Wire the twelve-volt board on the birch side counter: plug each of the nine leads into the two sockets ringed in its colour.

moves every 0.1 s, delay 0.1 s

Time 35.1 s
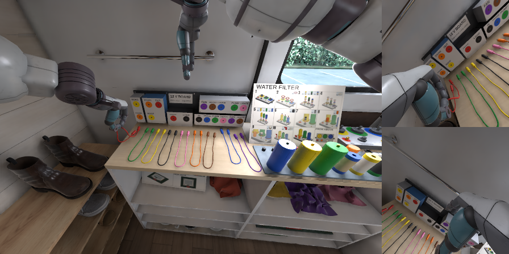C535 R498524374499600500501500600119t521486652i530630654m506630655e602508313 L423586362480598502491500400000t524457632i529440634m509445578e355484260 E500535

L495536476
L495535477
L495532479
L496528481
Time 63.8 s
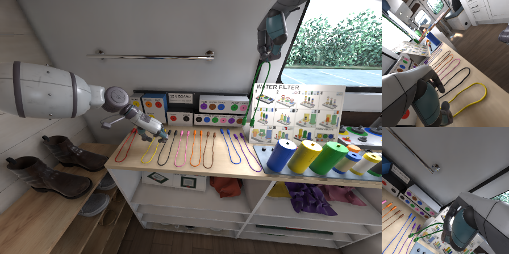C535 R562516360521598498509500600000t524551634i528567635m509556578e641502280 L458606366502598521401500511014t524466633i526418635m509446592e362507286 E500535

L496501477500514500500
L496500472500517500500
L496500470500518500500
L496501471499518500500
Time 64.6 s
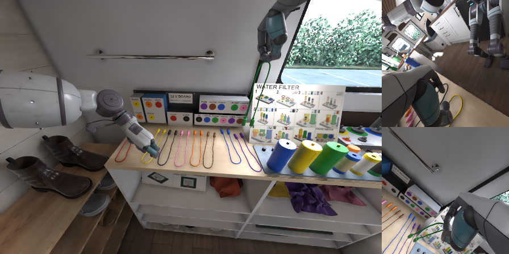C535 R562516360521598498509500600000t524551634i528567635m509556578e642502280 L456607346511598518414500552014t524466633i526418635m509446592e355514280 E500535

L499500493499505500500
L500500497
hold
L500500500500500500500
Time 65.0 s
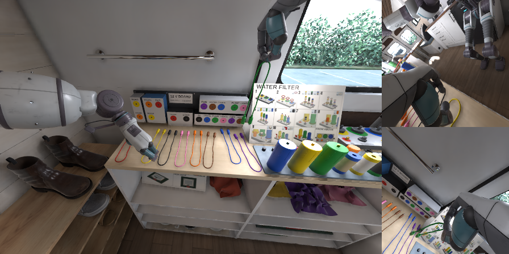C535 R562516360521598498509500600000t524551634i528567635m509556578e642502280 L455607344512598517417500556014t524466633i526418635m509446592e355514280 E500535

hold
hold
hold
hold
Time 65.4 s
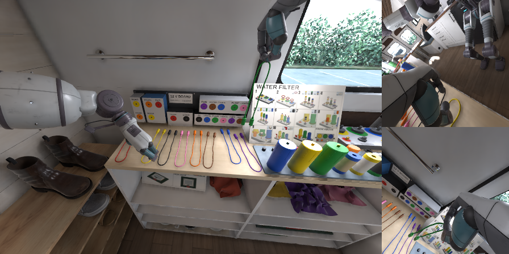C535 R562516360521598498509500600000t524551634i528567635m509556578e642502280 L455607344512598517417500556014t524466633i526418635m509446592e355514280 E500535

hold
hold
hold
hold
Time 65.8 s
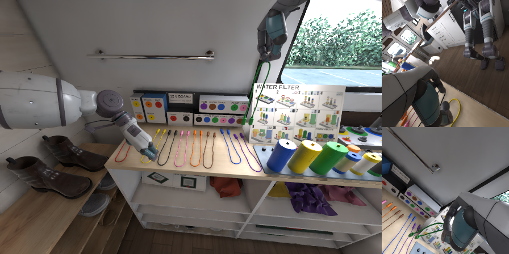C535 R562516360521598498509500600000t524551634i528567635m509556578e641502280 L455607344512598517417500556014t524466633i526418635m509446592e355514280 E500535

L500506500
L501511500
L501515500
L501515501
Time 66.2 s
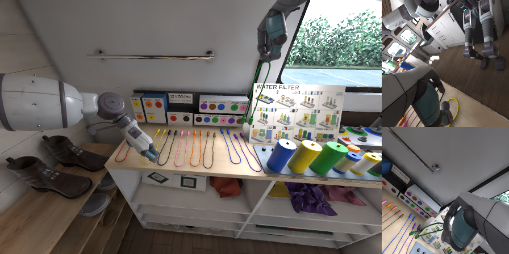C535 R562516360521598498509500600000t524551634i528567635m509556578e641502280 L456610344512598517418500557014t524466633i526418635m509446592e355516281 E500535

L500514501
L500511500
L500509499
L500507500
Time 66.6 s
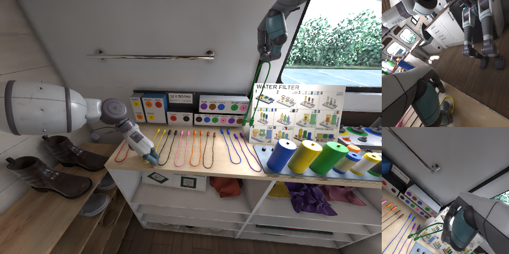C535 R562516360521598498509500600000t524551634i528567635m509556578e641502280 L456615344512598517417500556013t524466633i526418634m509446592e356518282 E500535

L499506500
Lt500499500i500500501
Lt500495501i500503502
hold
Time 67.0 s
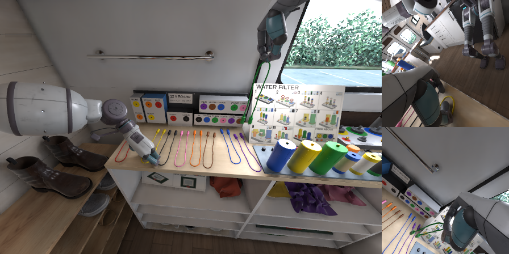C535 R562516360521598498509500600000t524551634i528567635m509556578e641502280 L456615344512598517417500556012t524465633i526419634m509446592e356518283 E500535

Lt500496500
Li500504501
Lt500499500
Lt500499500i500504501
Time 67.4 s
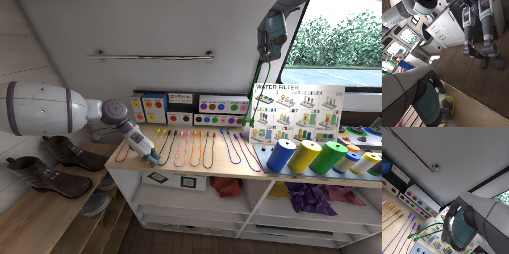C535 R562516360521598498509500600000t524551634i528567635m509556578e641502281 L456615344512598517417500556006t524461633i526422634m509446592e356518283 E500535

Lt500498500
Lt500497500i500503501
Li500503502
Lt500497501
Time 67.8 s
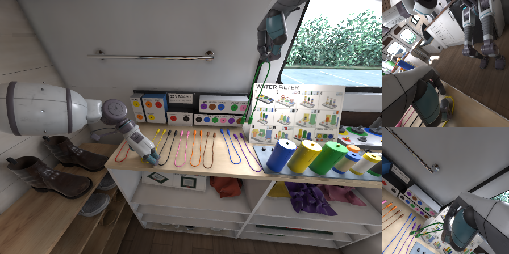C535 R562516360521598498509500600000t524551634i528567635m509556578e641502280 L456615344512598517417500556002t524459633i527426634m509446592e356518283 E500535

Lt500497501i500503502
Lt500497500i500503501
Lt500496500i500503501
Li500503501
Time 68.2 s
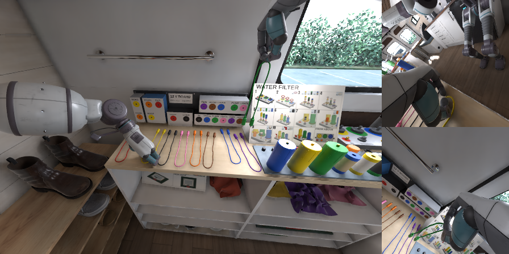C535 R562516360521598498509500600000t524551634i528567635m509556578e641502281 L456615344512598517417500556000t524455633i527429634m509446592e356518283 E500535

Lt500497500
Lt500497500i500503501
Lt500496500
Li500503502
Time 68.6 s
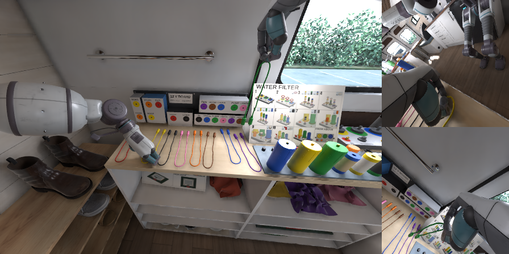C535 R562516360521598498509500600000t524551634i528567635m509556578e641502281 L456615344512598517417500556000t524451633i528432634m509446592e356518283 E500535

Lt500497501
Lt500496500i500503501
Li500504501
Lt501499499i500500501
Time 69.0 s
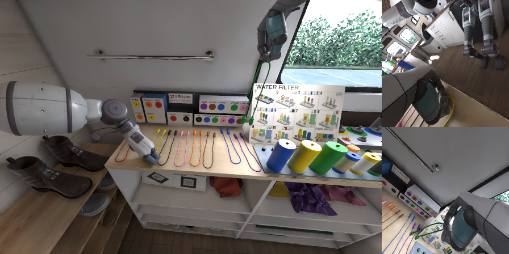C535 R562516360521598498509500600000t524551634i528567635m509556578e641502281 L456615344512598517417500556000t524449634i528433635m509446592e356518283 E500535

Lt501496497i501504498m500500499
Lt502492495i502507496m500500496
Lt502489494i502509496
Lm500500496
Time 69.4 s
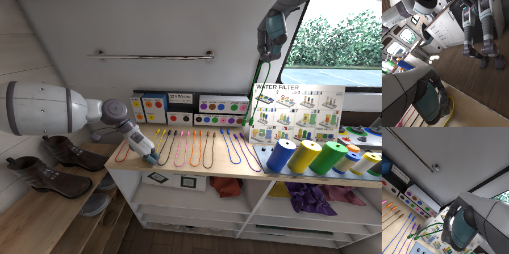C535 R562516360521598498509500600000t524551634i528567635m509556578e641502280 L456615344512598517417500556000t524449633i529433634m509446589e356518283 E500535

Lm500500496
Lm500500496
Lm500500496
Lm500500496
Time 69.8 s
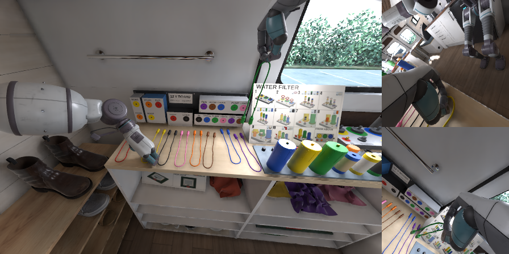C535 R562516360521598498509500600000t524551634i528567635m509556578e641502280 L456615344512598517417500556000t524449633i529433634m509446585e356518283 E500535

Lm500500496
L498501500m500500496
L498496500m500499497
L499488500e500491497
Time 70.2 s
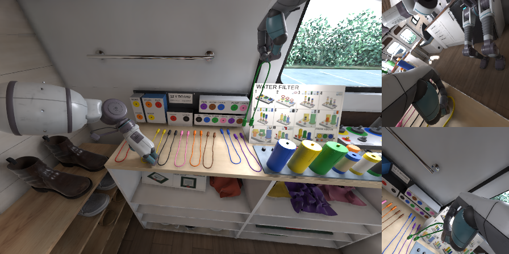C535 R562516360521598498509500600000t524551634i528567635m509556578e641502280 L456614344512598517417500556000t524449634i529433635m509446579e356517282 E500535

L500481501t501491495m500499499
L501474505t501493496i500505497m500499499
L500469511t500495497i499504498
L501464516
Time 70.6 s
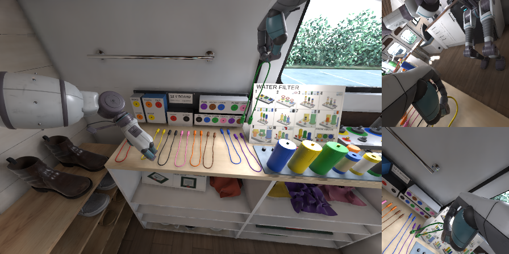C535 R562516360521598498509500600000t524551634i528567635m509556578e641502280 L456604346512598517417500556000t524450634i528433635m509444578e356513281 E500535

L501461520
L501459521
L501459522
L500460522
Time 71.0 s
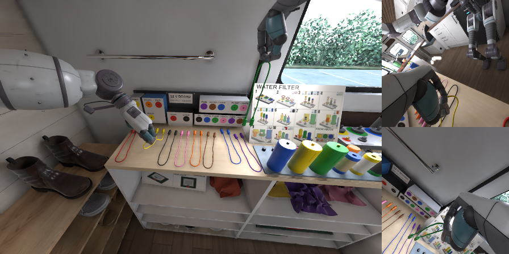C535 R562516360521598498509500600000t524551634i528567635m509556578e641502280 L456590353512598517418500557000t524450634i528433635m509444578e358509282 E500535

L500463523t501494497i501505498
L499465524t501495497i501504498
L499467525t501494497i501505498e510497510
L498468526501500500500i501504498e511500512
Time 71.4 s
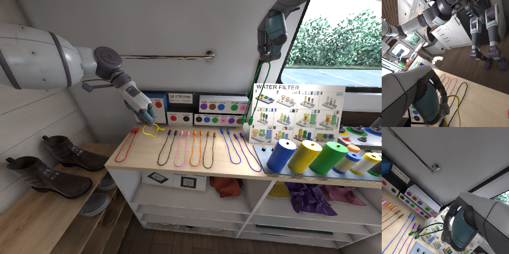C535 R562516360521598498509500600000t524551634i528567635m509556578e641502280 L456573364512598517418500557000t524450634i528433635m509444578e364504286 E500535

L497471527e511503513
L497472528t501493496i501505497e512506515
L497473528501500500500t501492496i501506497e513501513
L497476526503500500500t501491495i501507496e513496511
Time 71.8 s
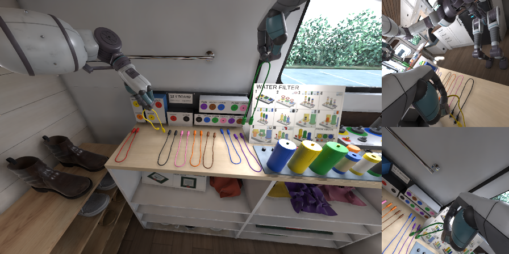C535 R562516360521598498509500600000t524551634i528567635m509556578e641502280 L455563374512598518418500557000t524450634i528433635m509444578e367505290 E500535

L498479524506500500500e510494507
L499484521508500500500t501492496i501506497
L499487519509500500500t501495497i501504498
L499489517509499500500
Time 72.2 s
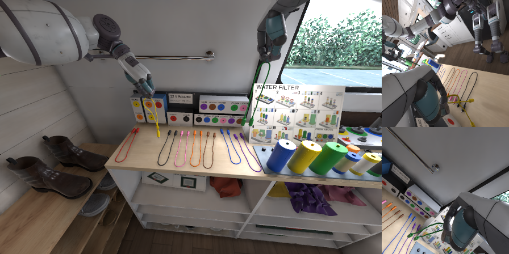C535 R562516360521598498509500600000t524551634i528567635m509556578e642502280 L454554385513596527418495557000t524449634i528433635m509444578e372503294 E500535

L499490517510499499500
L499489514509500499500
L500486511507500499500
L500484506504500500500
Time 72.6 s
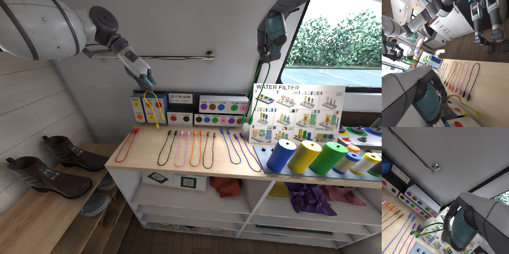C535 R562516360521598498509500600000t524551634i528567635m509556578e642502280 L454550391514592537417490555000t524449634i528433635m509444578e372502294 E500535

L500482502
L500483500501500500500
L500487499
L500493500
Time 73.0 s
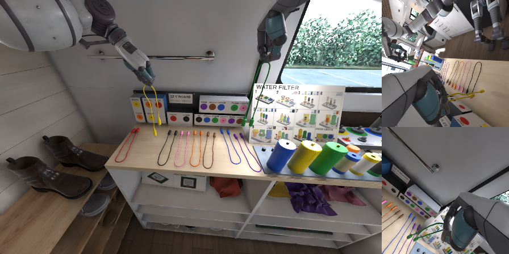C535 R562516360521598498509500600000t524551634i528567635m509556578e641502280 L454543392514591539417489555000t524449634i528433635m509444578e373499293 E500535

hold
hold
hold
hold
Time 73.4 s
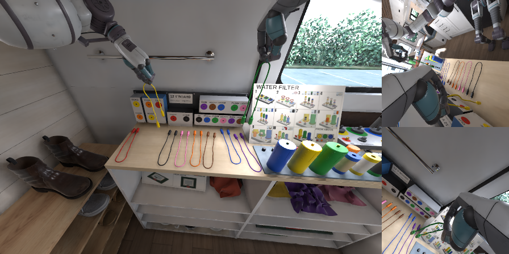C535 R562516360521598498509500600000t524551634i528567635m509556578e642502280 L454542392514591539417489555000t524449634i528433635m509444578e373499293 E500535

hold
hold
hold
hold
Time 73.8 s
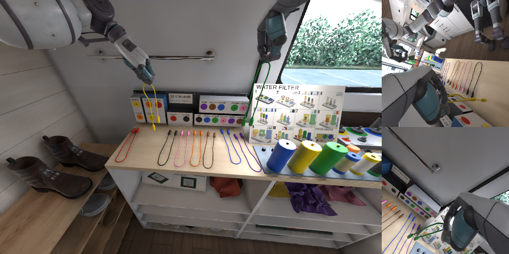C535 R562516360521598498509500600000t524551634i528567635m509556578e642502280 L454542392514591539417489555000t524449634i528433635m509444578e373499293 E500535

hold
hold
hold
L500500500499494499500
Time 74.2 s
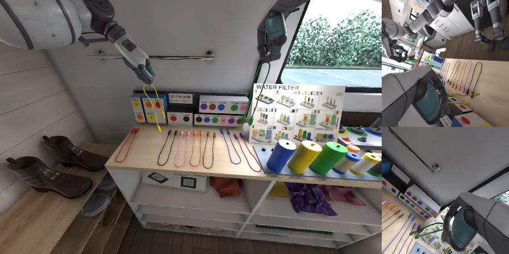C535 R562516360521598498509500600000t524551634i528567635m509556578e642502280 L454542392514591539417489555000t524449634i528433635m509444578e373499293 E500535

L500500500497488498500
L500499500497485498500
L500498501497485497500
L500499501498485497500
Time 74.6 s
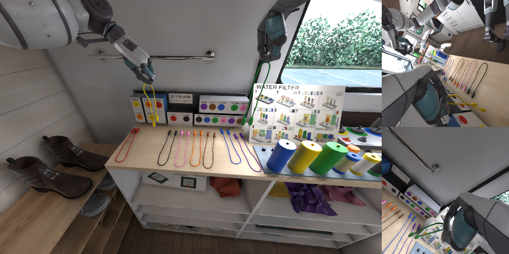C535 R562516360521598498509500600000t524551634i528567635m509556578e642502280 L454542392509592538409492541000t524449634i528433635m509444578e372498291 E500535

L500501501498485497500
L499500502498485497500
L498499502498485496500
L498499502498485496500
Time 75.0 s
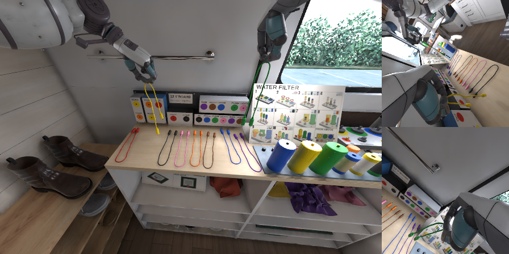C535 R562516360521598498509500600000t524551634i528567635m509556578e642502280 L454542393505593536402497521000t524449634i528433635m509444578e369497288 E500535

L498500502498485496500
L499500502498485496500
L499499502499485496500
L498500502499485496500
